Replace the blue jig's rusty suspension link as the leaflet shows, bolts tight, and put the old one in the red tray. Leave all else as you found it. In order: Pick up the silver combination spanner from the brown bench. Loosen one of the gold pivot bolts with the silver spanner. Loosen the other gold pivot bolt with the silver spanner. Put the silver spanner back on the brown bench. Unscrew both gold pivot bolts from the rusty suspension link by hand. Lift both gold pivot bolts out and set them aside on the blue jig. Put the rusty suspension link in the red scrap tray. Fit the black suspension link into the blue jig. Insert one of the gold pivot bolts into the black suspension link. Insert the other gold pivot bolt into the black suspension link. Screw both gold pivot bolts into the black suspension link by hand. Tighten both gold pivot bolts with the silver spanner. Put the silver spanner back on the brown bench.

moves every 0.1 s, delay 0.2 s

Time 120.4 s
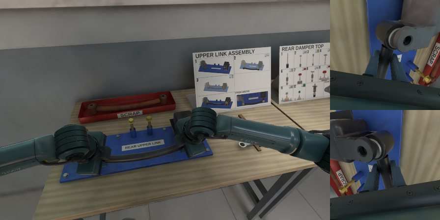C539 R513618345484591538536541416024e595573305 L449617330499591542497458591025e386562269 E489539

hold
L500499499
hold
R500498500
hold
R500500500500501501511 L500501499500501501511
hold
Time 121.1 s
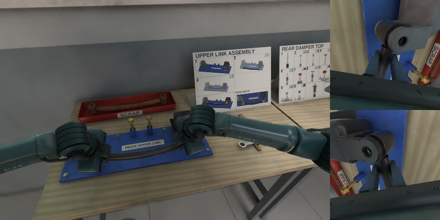C539 R513618346484591538536541416024e594573305 L448617332499591542497458591025e386562270 E489539

hold
R500502499
R500500499 L500499500
R501492495 L500492496
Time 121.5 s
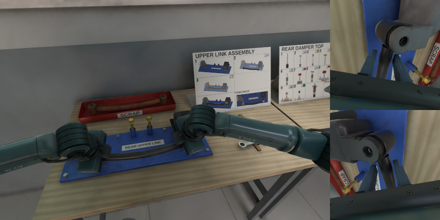C539 R513618346484591539535542416035e595573305 L449617332499591542498458591036e386562270 E489539

R503482492500499500500 L500483493
R505476491499494498500 L502474496498502501500
R505474493498486496497 L506468503495505502497e506481513
R505480500497478493500 L512469520489509503500e518477526
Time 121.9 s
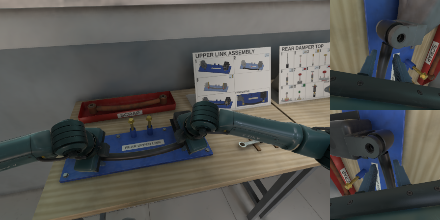C539 R514612344483591538537542417035e596572306 L449612330499591542499458591036e385560270 E489539

R504488505495472491500 L516473535485513504500
R503491507494469490500 L519481541484514503500
R503491507495468491500 L518488541486512502500
R504490507495467491500 L517496540489510502500
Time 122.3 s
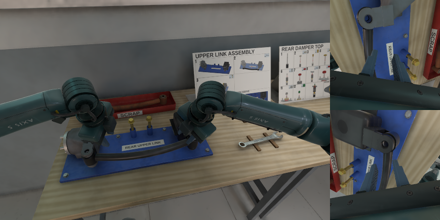C539 R516605344482595527568531434032e597565307 L454599341500597526515475596033e393552280 E489539

R505490507495468490500 L516502539490509502500
R504491507495470491500 L514505536491507501500
R504492507496471492500 L512505532493506501500
R505492506496472492500 L510504525495505501500
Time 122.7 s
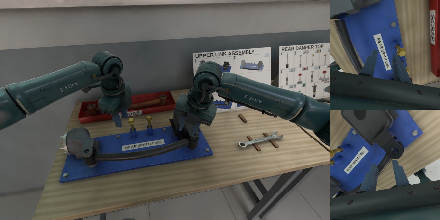C539 R518600348487599511595516472032e594560311 L461598358500600508530493595033e414548294 E489539

R505491506496473492500 L507503517497503501500
R503493506497478493500 L502502510499501501500
R502496504498486495500
R501498502499493498500 L499501501
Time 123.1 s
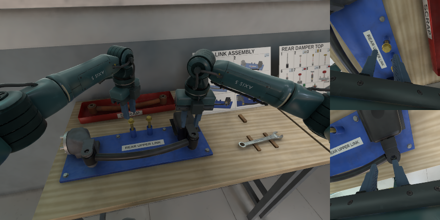C539 R519597351496600502599503513032e588555315 L466599368500600500536500593033e435546299 E489539

R501499500500497499500 L500501501500500500500
hold
L500500500
hold
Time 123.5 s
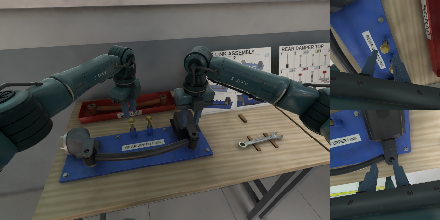C539 R520596351500600500597500523032e586554317 L466600369500600500536500593033e438545300 E489539

hold
L499507500
L499516499
L499519499500501500500
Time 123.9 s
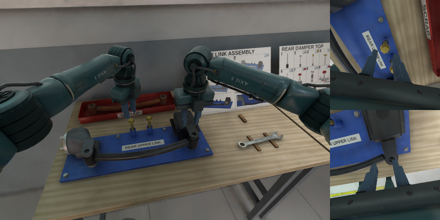C539 R520596351500600500597500523032e586554317 L465600369500600500536500593033e438545300 E489539

L500518500
L500511500
L501504500500500500468
hold
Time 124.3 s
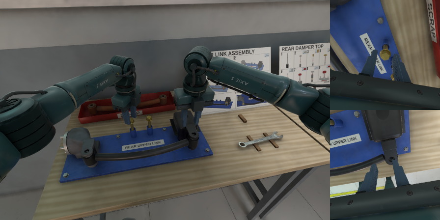C539 R520596351500600500597500523032e586554317 L465608369500600500537500593033e438549299 E489539

L500500500
hold
hold
hold
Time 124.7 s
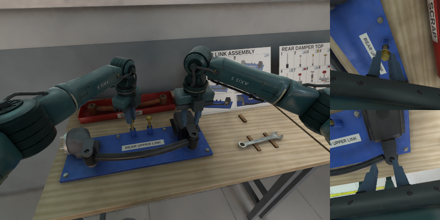C539 R520596351500600500597500523032e586554317 L465608369500600500537500593017e438550299 E489539

hold
L500493500
L500483500
L499472500
L499464498500499500500
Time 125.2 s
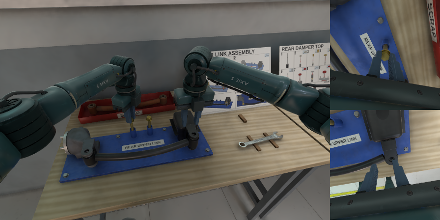C539 R520596351500600500597500523032e586554317 L465606369500600500537500593016e438549299 E489539

L492460490500494500500
L482460478500488500500
R495499503500497500500 L474465469500485500500
R489499506500492500500 L471470463500484500500
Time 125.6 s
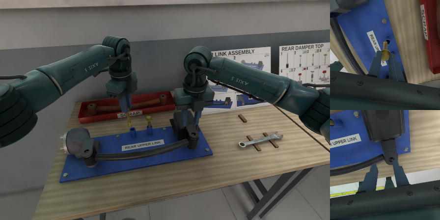C539 R520596351500600500597500523032e586554317 L462590365500600500531500595016e432542299 E489539

R481500510500484500500 L468481459500484500500
R474501515500478500500 L465493456499485500500
R467501518500474500500 L465501456499486499500
R464502520500471500500 L468502460499487499500
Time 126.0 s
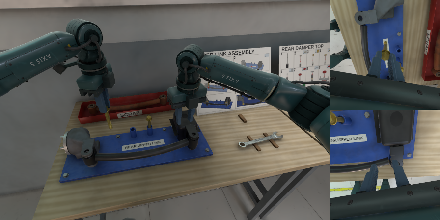C539 R514596355500600500592500540032e581553319 L450579348500600501508499600016e408539292 E489539

R462504521500470501500 L475501468499490500500
R461506522500471501500 L484502478499494500500
R463506521501473500500 L492502489499497500500
R466507520501476500500
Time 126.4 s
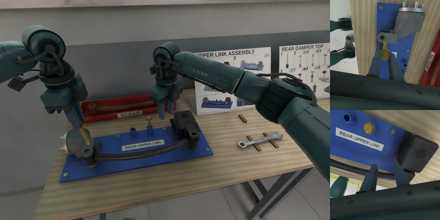C539 R498597364500600499566501575032e563551323 L438580332500600501491499600016e391541279 E489539

R473506516501481501500
R482505510501487501500 L500500500
R491503505501493500500
R497501502
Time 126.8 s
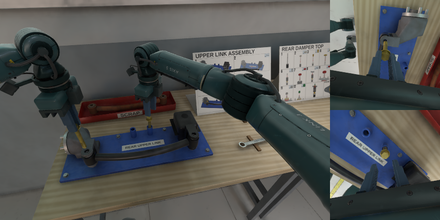C539 R484600371500600499539501592032e543549323 L436580330500600500490500599016e388542277 E489539

hold
L500499500
hold
hold
hold
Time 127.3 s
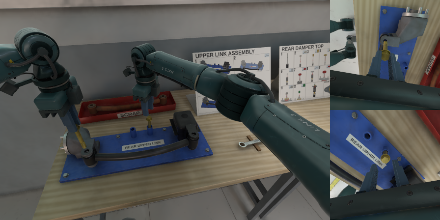C539 R483600372500600500535500594032e539548322 L436580330500600500490500599016e388542277 E489539

hold
R500501500
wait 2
R500509500
R500518500500499500500
R500520500
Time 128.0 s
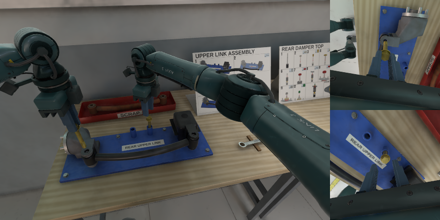C539 R483601372500600500535500594032e539548322 L436580330500600500490500599016e388542277 E489539

R500516500 L500500500
R500509500
R500503500500500500468
hold
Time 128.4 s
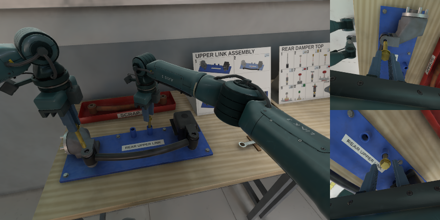C539 R483608372500600500534500594032e539552321 L436580330500600500490500599016e388542277 E489539

hold
hold
R500498500 L500501500
R501491500 L500505499
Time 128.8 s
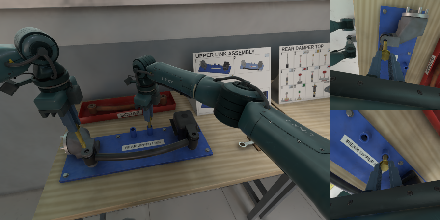C539 R483609372500600500534500594016e539552321 L436580330500600500490500599016e388542277 E489539

R500481500 L500510499
R500471500500499500500 L500512499
R501466499500497500500 L500512499
R505470497500488501500 L501512500
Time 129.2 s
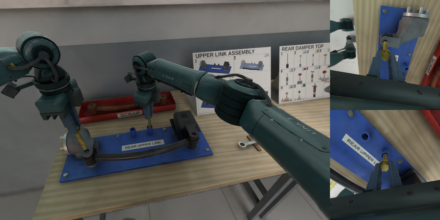C539 R483605372500600500534500594016e539551322 L436582330500600500490500599016e388543276 E489539

R510478495500478500500 L501512500
R513483493500472500500 L500511500
R514484492500469500500 L500511500
R514484492499468500500 L500512500
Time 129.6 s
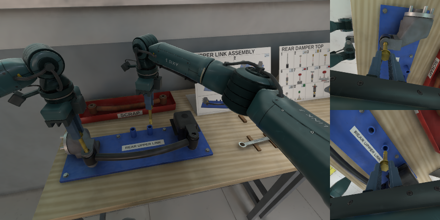C539 R485593371500600500517500599016e543545323 L437588330500600500490500599016e388545276 E489539

R514485493499469500500 L500512500
R514485493500469500500 L500511500
R514485492500468500500 L500511500
R515487491500468500500 L500511500
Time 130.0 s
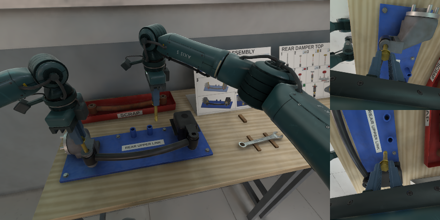C539 R491586367500600500469500595016e552542324 L436593330500600500490500599016e387548275 E489539

R517490491500469500500 L500512500
R520495489500469500500 L500512500
R522499488500468500500 L500511500
R523501488500469500500 L500510500
